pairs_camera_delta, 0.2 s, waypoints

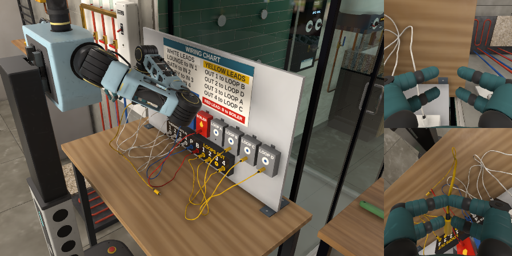R -213 -86 1261, -20 85 48, 0 -49 87, 0, tips 19 -4 108, 19 6 108, -19 11 107, -19 -11 107. L -404 -142 1648, 2 86 51, -62 -38 68, 24, tips 19 20 109, 19 -20 109, -19 -20 109, -19 20 109. Base. Camera 884, 1 -87 -49

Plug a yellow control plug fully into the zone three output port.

R: position x=-26 y=-67 z=-43 rotation rx=-0.4 ry=-14.6 rz=-5.6 thumb thumb_x=+0 thumb_y=+12 thumb_z=-11 index index_x=+0 index_y=-18 index_z=-18 middle middle_x=+0 middle_y=-17 middle_z=-15 ring ring_x=+0 ring_y=+18 ring_z=-15 | L: position x=+0 y=+0 z=+0 grip=+1 thumb thumb_x=+0 thumb_y=+0 thumb_z=+0 index index_x=+0 index_y=-1 index_z=+0 middle middle_x=+0 middle_y=+0 middle_z=+0 ring ring_x=+0 ring_y=+0 ring_z=+0 | base forward=+0 left=+0 turn_left=+0.0
